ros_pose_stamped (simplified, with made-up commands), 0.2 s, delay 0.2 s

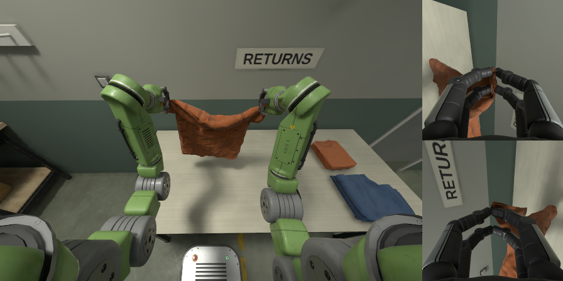R 601 -220 560, 81 -2 -58, -58 1 -81, 0, tips 19 -8 144, 18 5 142, -18 4 142, -18 -5 142. L 610 194 562, 81 -2 -58, 58 -2 81, 0, tips 18 9 144, 18 -7 143, -18 -8 144, -18 9 144. Base. Head 0 49. Camera 111 -1 887, 66 0 -75, 0 -100 0
right_pose: {position: {x: 0.6008, y: -0.2205, z: 0.5604}, orientation: {x: -0.622, y: 0.635, z: -0.329, w: 0.319}}
right_gripper: {position: 0.0000}
right_thumb: {thumb_x: 0.0192, thumb_y: -0.0083, thumb_z: 0.1438}
right_index: {index_x: 0.0184, index_y: 0.0055, index_z: 0.1425}
right_middle: {middle_x: -0.0184, middle_y: 0.0045, middle_z: 0.1423}
right_ring: {ring_x: -0.0184, ring_y: -0.0048, ring_z: 0.1422}
left_pose: {position: {x: 0.6102, y: 0.1936, z: 0.5617}, orientation: {x: 0.637, y: 0.621, z: 0.321, w: 0.326}}
left_gripper: {position: 0.0000}
left_thumb: {thumb_x: 0.0176, thumb_y: 0.0095, thumb_z: 0.1438}
left_index: {index_x: 0.0184, index_y: -0.0066, index_z: 0.1429}
left_middle: {middle_x: -0.0184, middle_y: -0.0078, middle_z: 0.1436}
left_ring: {ring_x: -0.0184, ring_y: 0.0088, ring_z: 0.1436}
base: {forward: 0.0000, left: 0.0000, turn_left: 0.000}
head: {pan: -0.001, tilt: 0.850}

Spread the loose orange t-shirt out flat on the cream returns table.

right_pose: {position: {x: 0.6017, y: -0.2196, z: 0.5603}, orientation: {x: -0.622, y: 0.635, z: -0.329, w: 0.319}}
right_thumb: {thumb_x: 0.0187, thumb_y: 0.0176, thumb_z: 0.1277}
right_index: {index_x: 0.0184, index_y: -0.0282, index_z: 0.1189}
right_middle: {middle_x: -0.0184, middle_y: -0.0284, middle_z: 0.1188}
right_ring: {ring_x: -0.0184, ring_y: 0.0279, ring_z: 0.1191}
left_pose: {position: {x: 0.6111, y: 0.1946, z: 0.5613}, orientation: {x: 0.636, y: 0.622, z: 0.321, w: 0.326}}
left_thumb: {thumb_x: 0.0186, thumb_y: -0.0166, thumb_z: 0.1278}
left_index: {index_x: 0.0184, index_y: 0.0270, index_z: 0.1182}
left_middle: {middle_x: -0.0184, middle_y: 0.0285, middle_z: 0.1183}
left_ring: {ring_x: -0.0184, ring_y: -0.0283, ring_z: 0.1175}
base: {forward: -0.0013, left: -0.1052, turn_left: -0.005}
head: {pan: -0.001, tilt: 0.852}
